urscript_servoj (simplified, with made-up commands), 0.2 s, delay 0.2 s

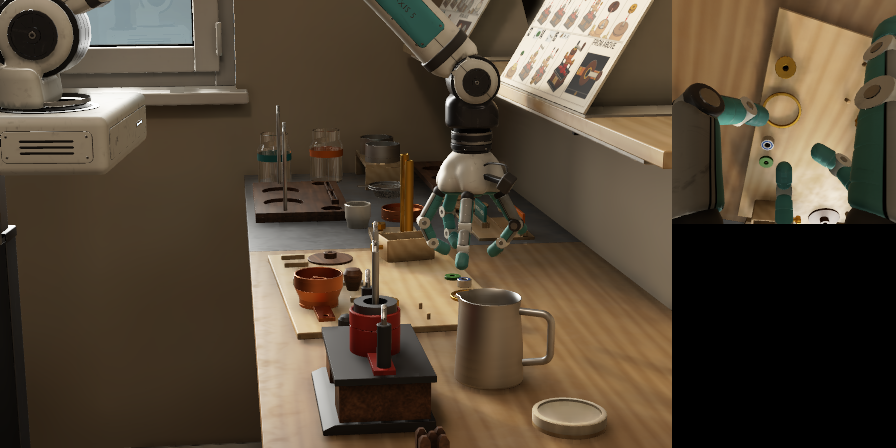R joints -2 51 85 0 44 -148, 670 19 85, 0 0 -100, -86 51 0, 57, tips 0 -36 138, 108 -35 134, 21 30 138, -22 30 138, -113 -37 129. Torso joints 761. Base. Camera 471 -1559 488, 0 97 -22, 100 0 -1
servoj([-0.0299, 0.8857, 1.4869, 0.0001, 0.7639, -2.5809])
rq_move(163)
set_thumb([0.000, -0.036, 0.138])
set_index([0.108, -0.035, 0.134])
set_middle([0.021, 0.030, 0.138])
set_ring([-0.022, 0.030, 0.138])
set_little([-0.113, -0.037, 0.129])
set_torso([0.761])
set_base([0.000, 0.000, 0.0000])

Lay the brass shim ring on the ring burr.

servoj([-0.0349, 0.9004, 1.4772, 0.0079, 0.7540, -2.5903])
rq_move(162)
set_thumb([0.000, -0.037, 0.138])
set_index([0.111, -0.036, 0.131])
set_little([-0.113, -0.036, 0.130])
set_base([0.000, 0.000, 0.0002])
